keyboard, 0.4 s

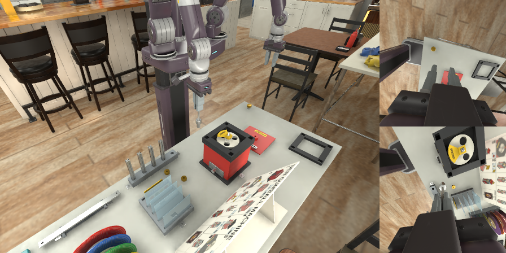R 24 447 656, -1 100 0, 53 0 -85, 7. L 435 451 1074, 0 100 0, 72 0 -69, 30. Base. Camera 772, -2 64 77, 100 2 0

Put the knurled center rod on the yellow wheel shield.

R> d45 r17 s8 q28 x7
